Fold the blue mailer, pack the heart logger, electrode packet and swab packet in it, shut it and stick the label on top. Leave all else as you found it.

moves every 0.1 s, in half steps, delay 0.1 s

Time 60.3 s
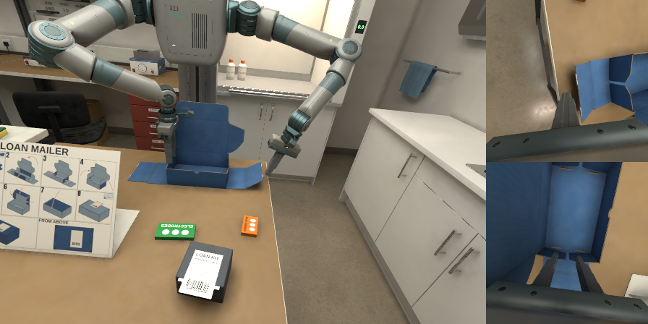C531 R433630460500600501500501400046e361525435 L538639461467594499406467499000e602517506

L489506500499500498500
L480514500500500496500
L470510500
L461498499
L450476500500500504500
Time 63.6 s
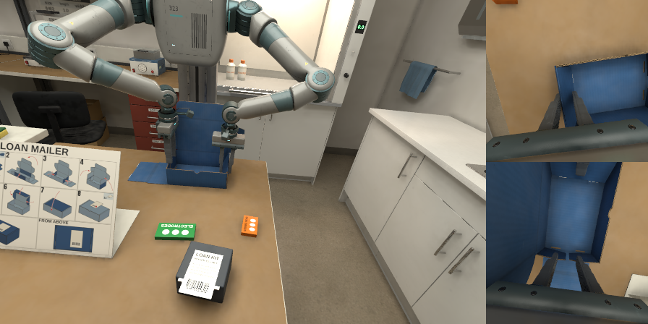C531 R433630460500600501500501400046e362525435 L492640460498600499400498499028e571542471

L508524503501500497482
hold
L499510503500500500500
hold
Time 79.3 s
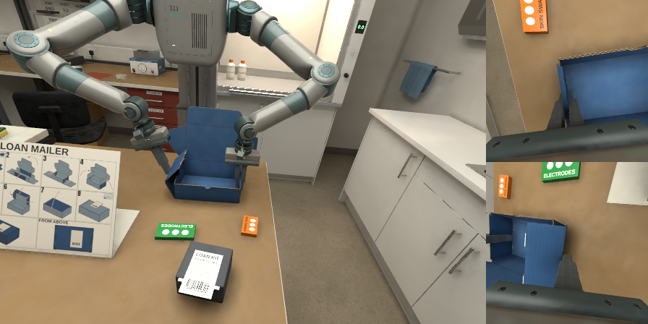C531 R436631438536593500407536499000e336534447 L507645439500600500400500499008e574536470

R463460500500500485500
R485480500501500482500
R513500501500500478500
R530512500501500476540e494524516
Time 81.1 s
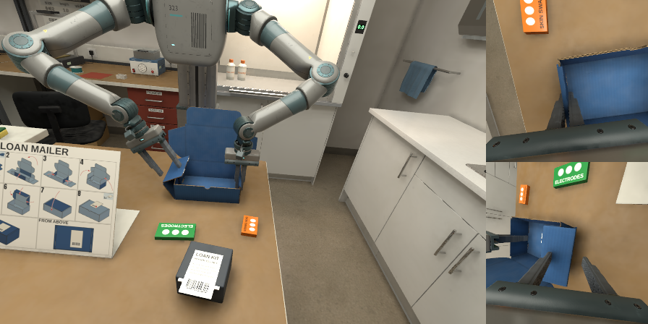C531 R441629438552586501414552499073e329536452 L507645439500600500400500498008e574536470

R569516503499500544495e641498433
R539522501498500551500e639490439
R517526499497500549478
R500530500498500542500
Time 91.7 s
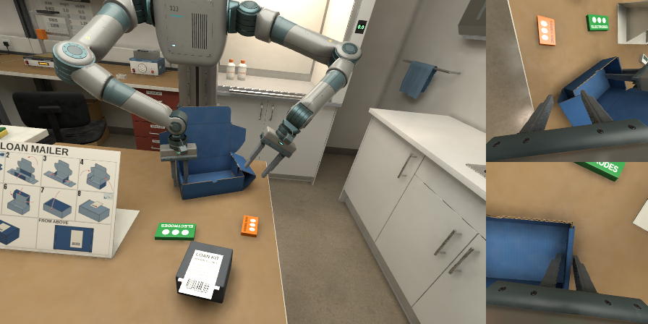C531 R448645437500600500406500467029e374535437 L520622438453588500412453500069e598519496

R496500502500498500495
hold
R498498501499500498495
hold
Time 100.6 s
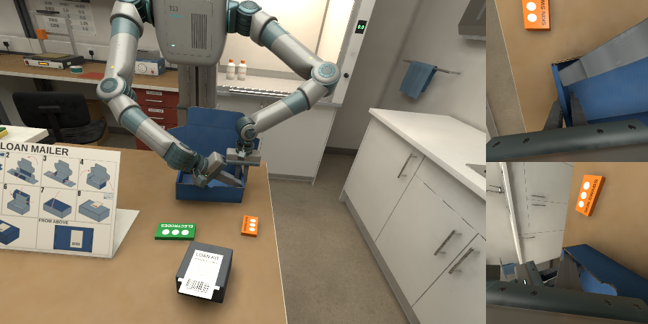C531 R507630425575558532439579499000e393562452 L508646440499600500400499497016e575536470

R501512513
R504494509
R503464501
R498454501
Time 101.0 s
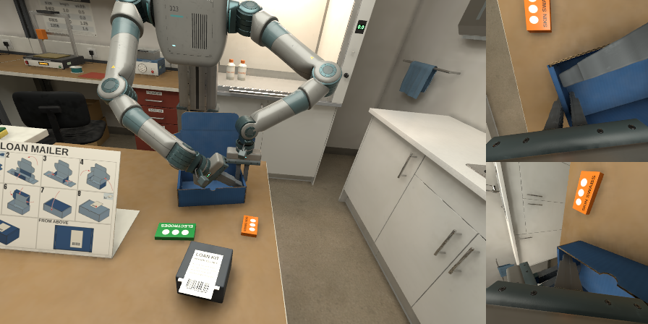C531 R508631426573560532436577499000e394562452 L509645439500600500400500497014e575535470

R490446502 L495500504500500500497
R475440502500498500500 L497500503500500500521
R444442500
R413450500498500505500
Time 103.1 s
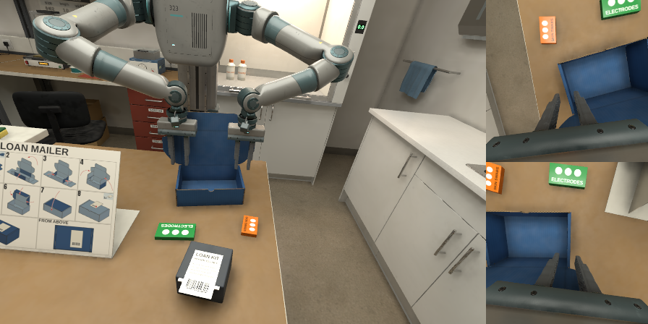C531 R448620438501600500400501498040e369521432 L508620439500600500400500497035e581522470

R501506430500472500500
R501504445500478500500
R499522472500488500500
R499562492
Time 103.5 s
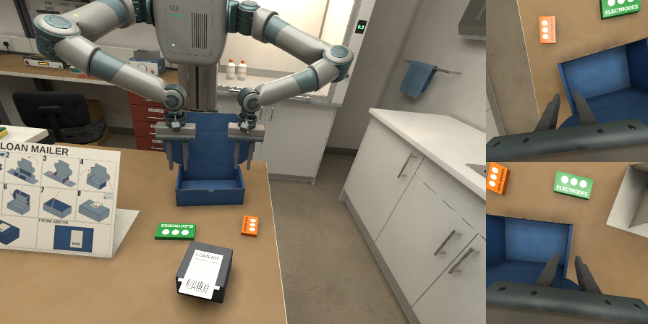C531 R449621429500600500401500485040e371520432 L508620439500600500400500497035e581522470

R498606501e524566516
R499632503
R499618503
R498578501
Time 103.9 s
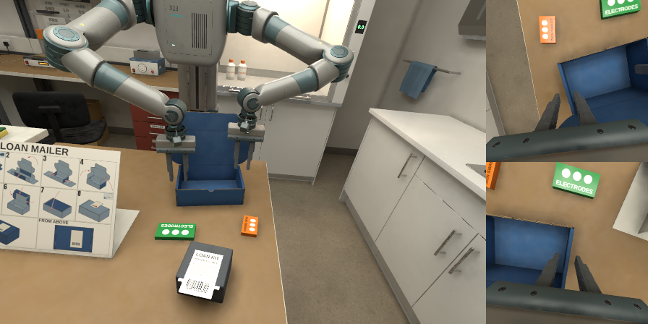C531 R449635428500600501401500484040e374528434 L508620440500600500400500497035e581522470

R499534503497500499495
hold
R497500503500500500495
R497500503500500500500
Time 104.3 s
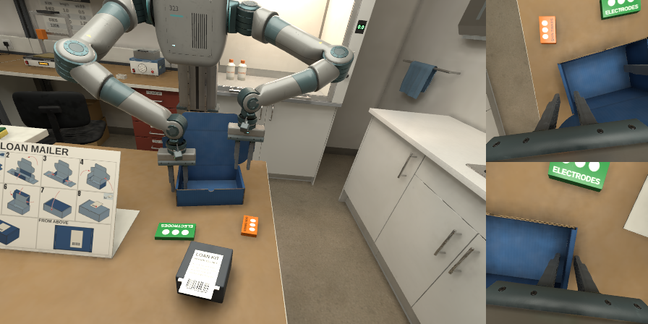C531 R449645428500600500401500484035e375534436 L508620439500600500400500497035e581522470

R498500501500500500495
hold
R498498501500500500495
hold
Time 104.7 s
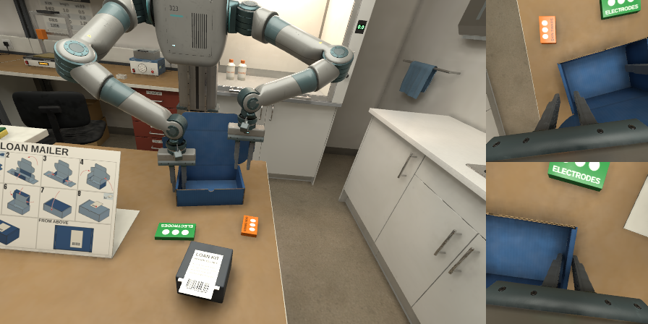C531 R449645428500600500401500484025e376535436 L508620439500600500400500497035e581522470

R499498503500500500495
hold
R499498503500500500495
hold
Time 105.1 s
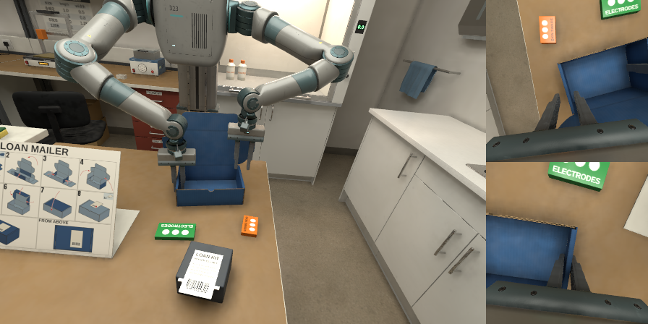C531 R449645428500600500401500484015e376535436 L508620440500600500400500497035e581522470

R499498503500500500497
hold
L474498496505502511500
L423498483515508539500
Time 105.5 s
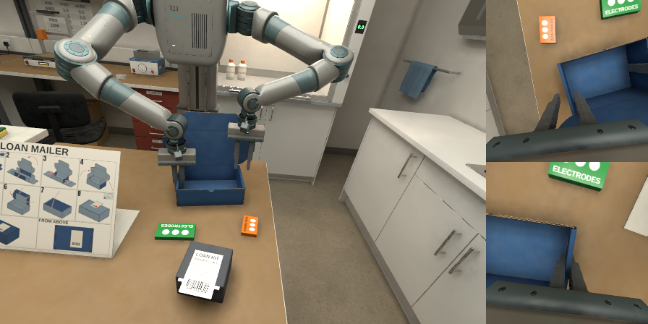C531 R449645428500600500401500484009e376535436 L508620439500600500400500497035e581522470

R497498508500502500500 L374498469524512566500
R496498521500508500500 L343494458526514582500
R496498536500514500500 L332488452528514590495
R498498546500516500500 L329482451527514593500
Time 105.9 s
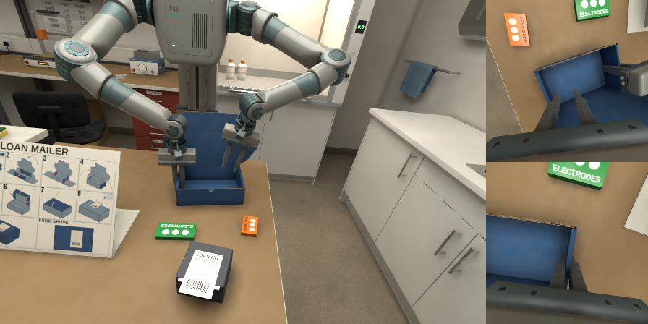C531 R449645429500600500401500486009e375535436 L492621436472595512404472501035e579525469

R497498549500516500500 L337484454524512586495
R497498549500516500500 L350492464518508568500
R498498542500514500500 L364502477511504547495
R499498529500510500500 L376514490
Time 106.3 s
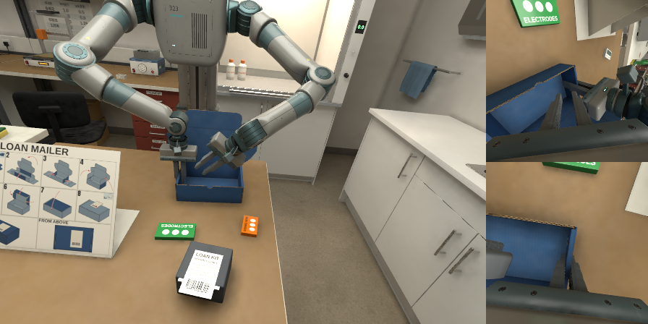C531 R449645436500600500400500495009e374537437 L466619428434570528427431501025e567541465

L401518497500500511495
L437514501
R497498503 L470506502498500501495
L492502501
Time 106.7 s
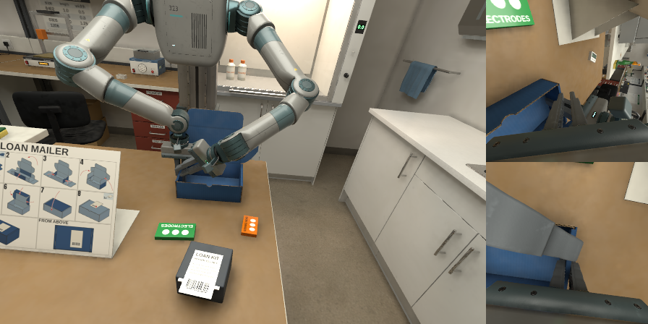C531 R449645440500600500400500499009e373538438 L448622427427561531436424499010e554550462

L496498502500500500497
L499498503
L499500503500500500497
L499514503
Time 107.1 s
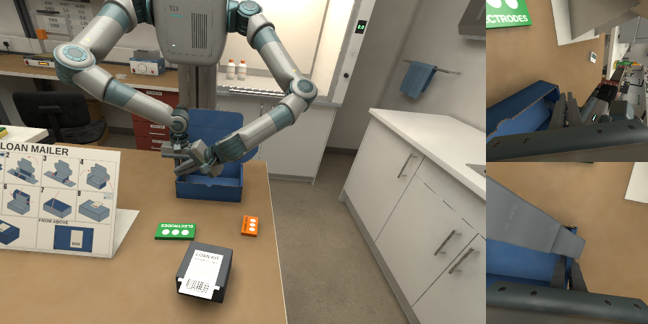C531 R449645440500600500400500499009e373538438 L448622427427561531436423499000e554550462

L502528504
R499504503 L502534504
R501508502e506502499 L503530501
R499514503e509504501 L503526501
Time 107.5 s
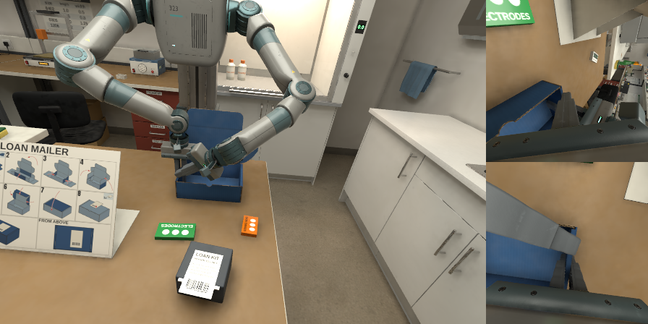C531 R448645440500600500400500499009e373538438 L448625427427561531436423499000e553552462

R501520502 L505534502
R501526502 L505540502
R501530502 L507546501
R501528502 L507548501
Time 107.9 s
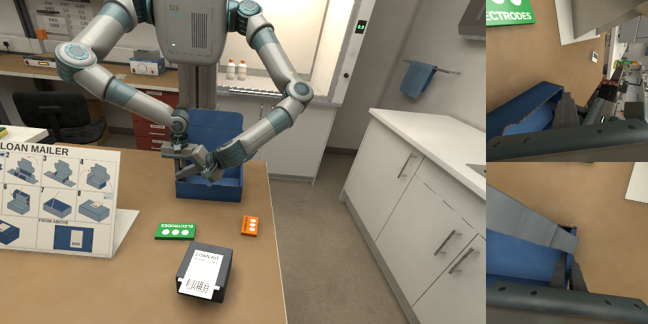C531 R448645440500600500400500499009e374538438 L448627427426560531437422500000e552553463

L508554503
L505556502
hold
hold
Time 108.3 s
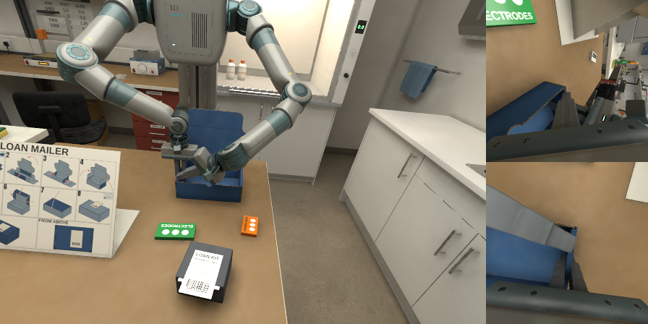C531 R448646440500600499400500499009e374538438 L449628427424557531440420500000e551555464

R502522504 L502550504
hold
hold
R502504504502500499505
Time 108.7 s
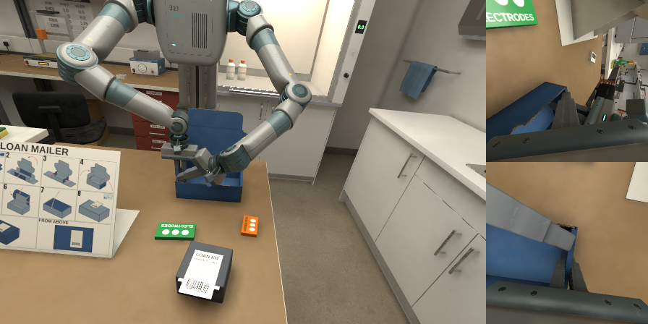C531 R448646440500600499400500499009e374539438 L450628426424557530440420500000e551555464

R502490504
R500484500
hold
hold
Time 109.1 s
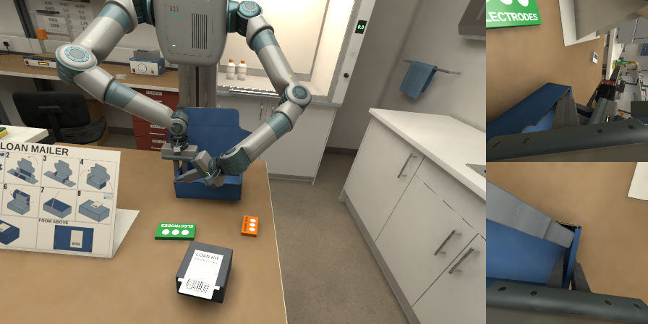C531 R449647440501600501400501499016e373539438 L450630425424557530440420500000e551556464

hold
hold
R501496502498500501500
hold
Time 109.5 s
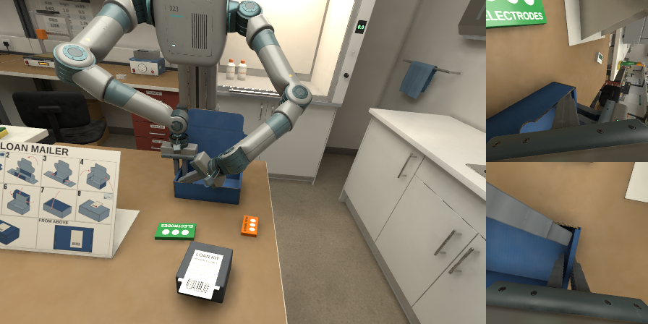C531 R448645440500600500400500500015e373538438 L451632426427561530436423500000e551555464

hold
hold
L500500504
L506486499
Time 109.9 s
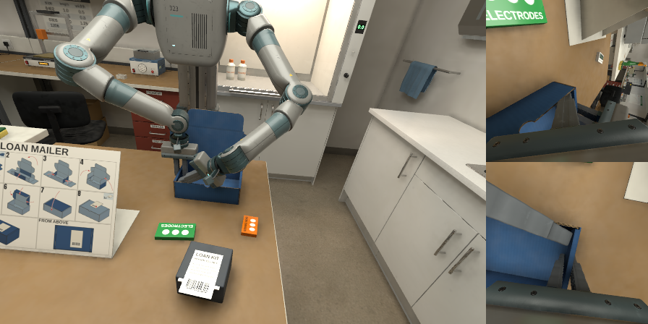C531 R448645440500600500400500500015e373538438 L451633426427562530435424500000e551555463

L517470495
L526454489
L534440488
L541432493
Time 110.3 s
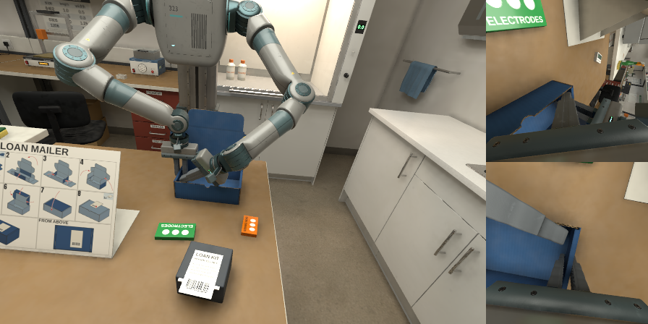C531 R449645440500600500400500500014e373538438 L453628425427561530436424500000e553553463

L561438511497498493500e561444506
L585450527493496479500e584426519
L609472536484490457500e596402522
L625490538474486435500e588390519
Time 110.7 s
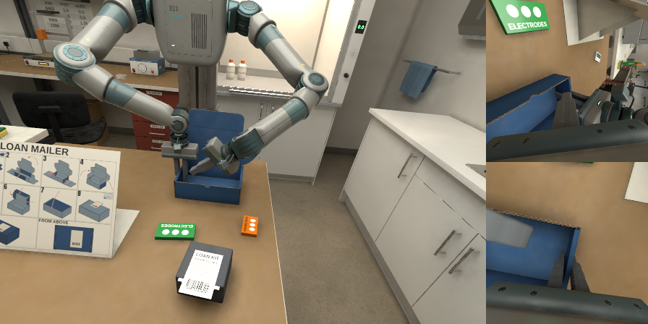C531 R449645440500600500400500500014e373538438 L467618427433570526428431501000e568540466

L634498534468482420500
L637500531464480415500
L618498521469480426500
L576496511477486451500
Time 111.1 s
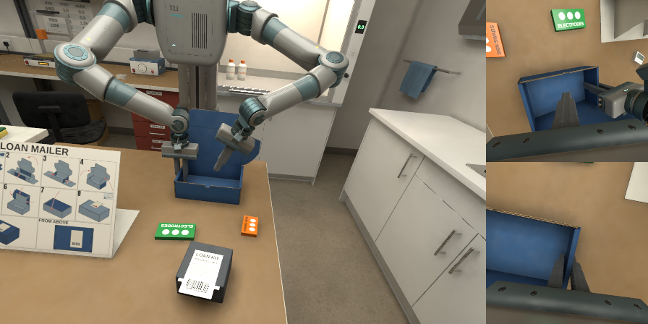C531 R449645440500600500400500500014e373537438 L486618432464593508407464502000e577526468

hold
hold
hold
hold
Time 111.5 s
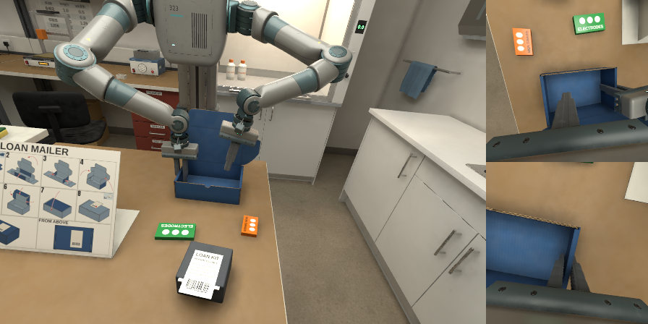C531 R449645440500600500400500500014e374538438 L494618432479598500402479499000e579522468

R499498503500506500522 L471502462498534494500
R500498504500512500500 L443504422494568492500
L419512387491592489500e372498389
R496492502 L414520374489600489540e358496391
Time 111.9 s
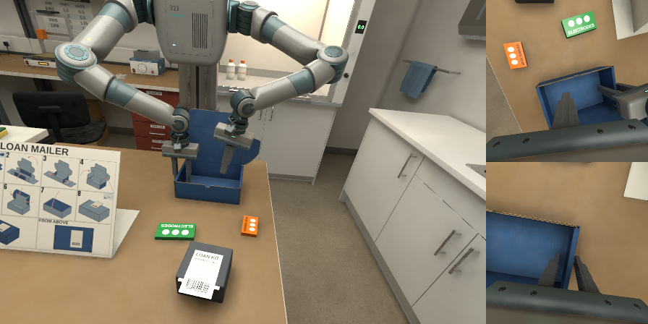C531 R449645440500600500400500503036e373538438 L489619425482598502404482521000e573522462

R496452502 L414530374489602489540e347506402
R499404503 L416534375489602489540
R500368504e481418471 L418540379486602488540
R490362502500498500500e476410473 L415542377486600488540
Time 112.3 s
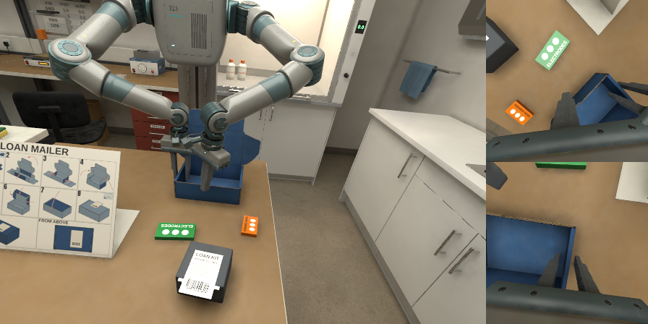C531 R449636440500600500400500505036e372535436 L475624404490599506430489571000e550522446

R446404497500484500500e444424485 L418544379487598490540
R398458489501468502500e405446501 L421546381487594490540
R357500485503454501500e375466518 L437560409490574491534
R339514484502448499535e363468530 L457572440491550495500
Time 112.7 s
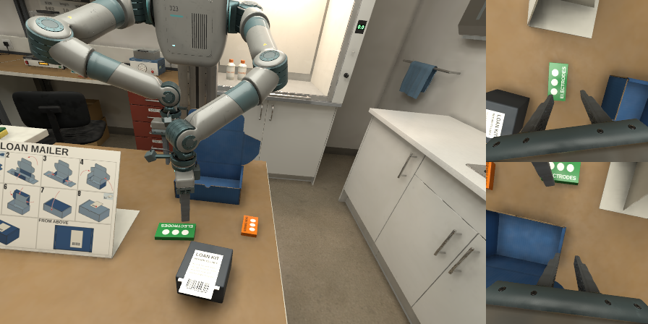C531 R436622438500600500400500491036e359520434 L461633382498600503482497598074e514529437

R332520485500446500500e360464538 L479560472494526496500
R332520485500444500500e365462545
R335520486501444502500e373462550 L502514499
R334520484501444502500e380464555
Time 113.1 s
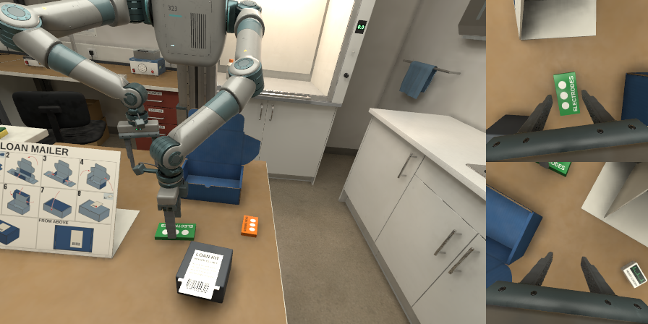C531 R412625436501600500407501464071e341516439 L457641378500600501494499600074e505534438

R334520484500446500500e379478569
R332522485500446500500e381490579
R332522483498444501500e382504591
R332522483498444501500e397502590
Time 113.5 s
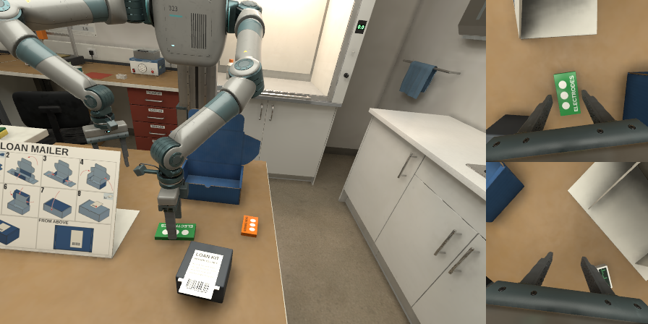C531 R384629433501600500422501437071e320512450 L458641378500600500493500600074e504535438

R334520484499444503500e409498587
R339522484499446503500e422504583
R371540488501456502500
R409560491500470500500
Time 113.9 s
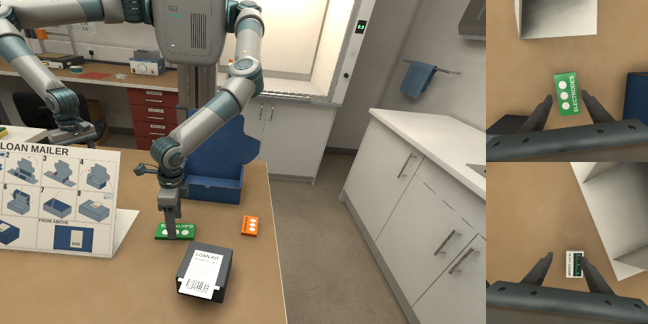C531 R357633429500600500445500416071e303512465 L458641378500600500493500600074e504535438

R453556496500482500500
hold
hold
R501500502
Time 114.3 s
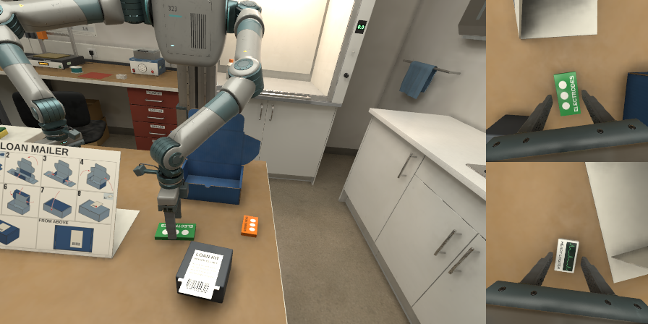C531 R348641428501600501454501411071e301515469 L458641378500600500493500600074e504535438

hold
hold
hold
hold
R505496502 L505498502
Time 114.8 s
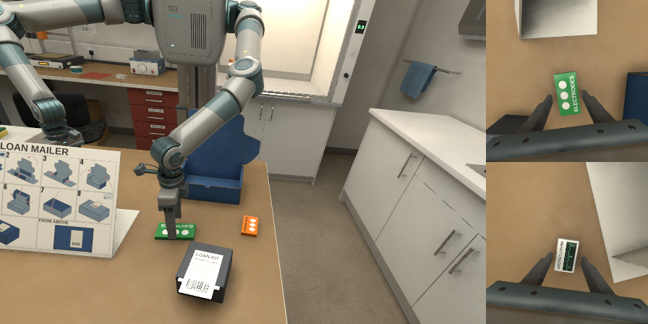C531 R348641428500600500454501411071e301516469 L458641378500600500493500600074e504535438

R507496501
hold
hold
hold
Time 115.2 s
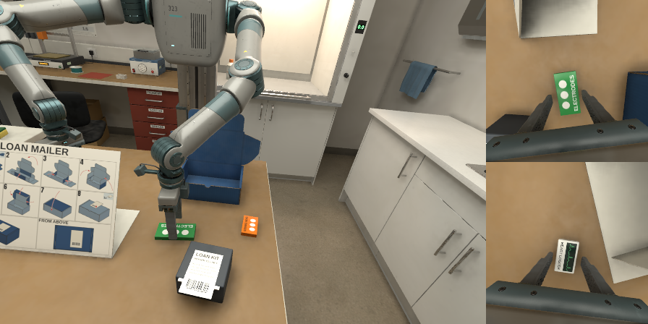C531 R349641428500600500454500411071e301516469 L458641378500600500493500600074e505535438

hold
R502510504
R502522504
R502530506
R502532504498502501500
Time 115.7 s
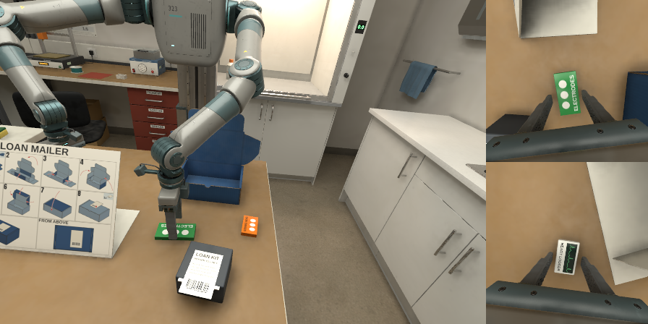C531 R349644429500600500454501411071e302518469 L458641378500600500493500600074e505535438

R502522504
R502512504498502501497
R502502504500500500500
R501498502500500500497
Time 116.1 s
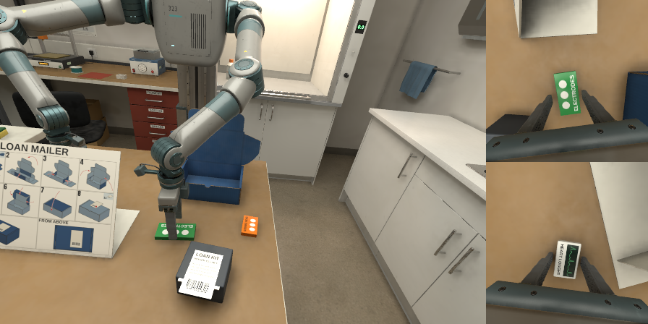C531 R349647429500600500454500411068e303520468 L458641378500600500493500600074e505535438

R501498502500500500497
R501498502500500500497
R501498502500500500497
R503496503500500500497
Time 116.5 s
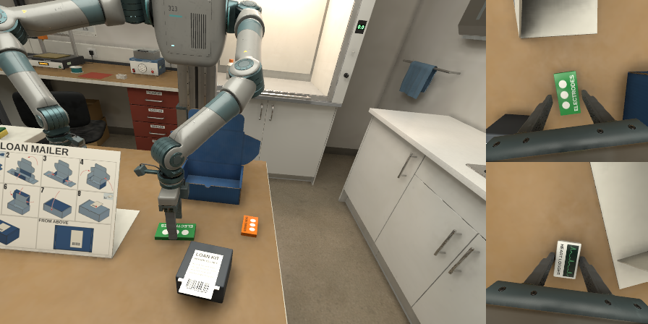C531 R349647429500600500454500411062e303520468 L458641378500600500493500600074e505535438

R503496503501500502497
R503496503501500502497
R501498502500500500497
R501498502500500500497
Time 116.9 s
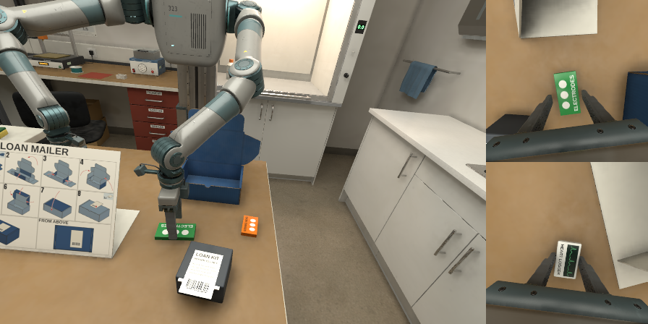C531 R349647429500600500454500411056e303520468 L458641378500600500493500600074e505535438

R501498502500500500497
R501498502500500500497
hold
R503498501500500500497
hold
R503492503
R505460502
R517426504498504501500
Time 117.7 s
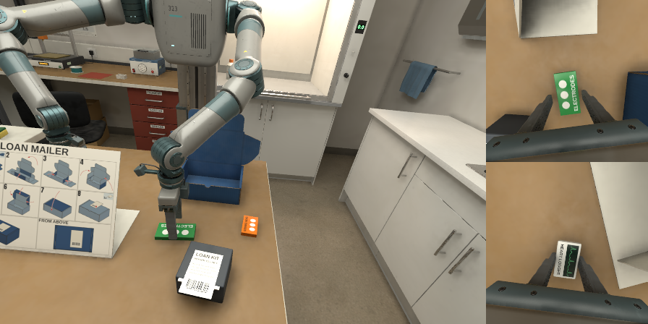C531 R349647429500600500454500411054e303520468 L458641378500600500493500600074e505535438

R560414507498516501500e500464489
R608426513500530500500e529482461
R650444514500540500500e559502435
R669456515500546500500e579520425 L503498503
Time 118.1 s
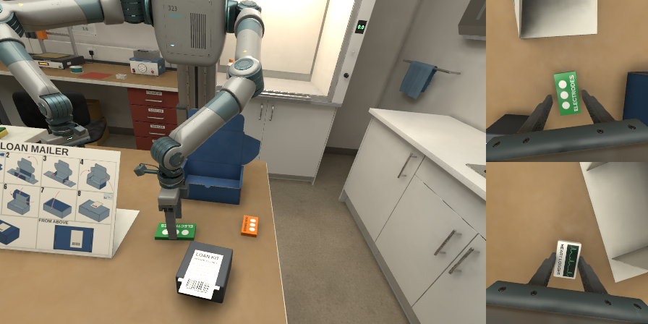C531 R356636430500600500447500415054e302515467 L458641378501600500493500600074e505535438

R679464517500548500500e593532421
R680466519500550500500e604532418
R681464521500550500500
R681464521500550500500
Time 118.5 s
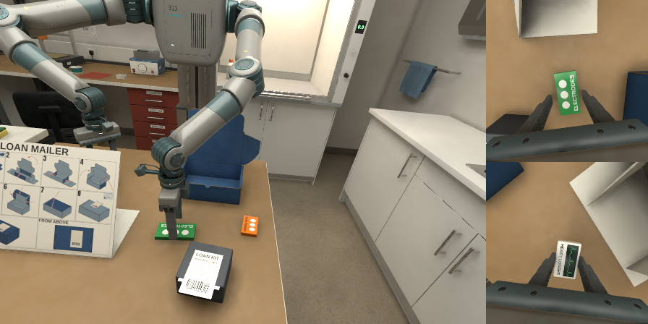C531 R388629432500600500424500435054e320519452 L458641378500600500493500600074e505535438

R682464520502550499500
R682466520501550497500e643538437
R682468518499550498500e650532443
R682470520499550498500e657530450
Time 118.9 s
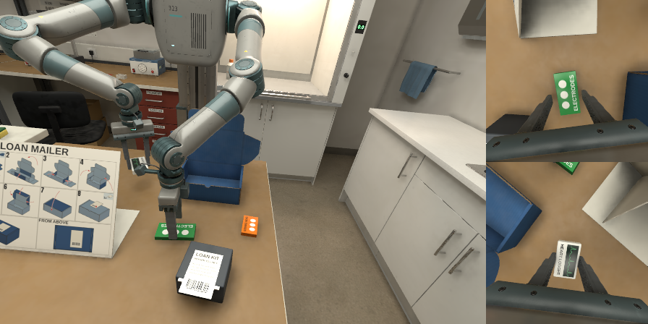C531 R414624434500600500411500455054e336524443 L458641378500600500493500600074e505535438

R682476520499550498500e664534461
R682482520500550500500
R682490520500550500500
R674494519499548498500
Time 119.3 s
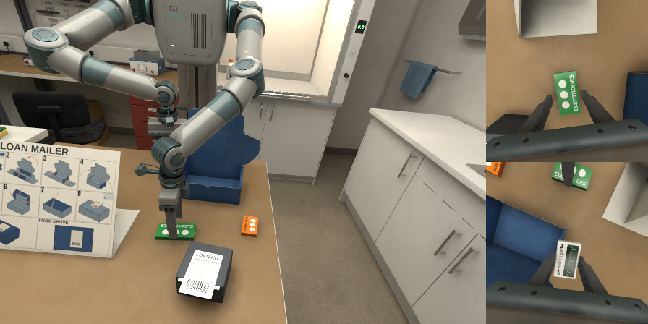C531 R444620437500600500402500482054e363530436 L458641378500600500493500600074e505535438

R626496514499536498500
R567498510
hold
R503498501
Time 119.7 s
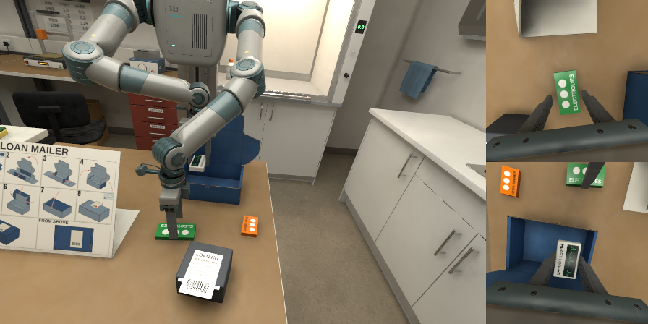C531 R467620440500600501400500504054e384535436 L459641378500600500493500600074e505535438

hold
hold
R499532503
R499566503
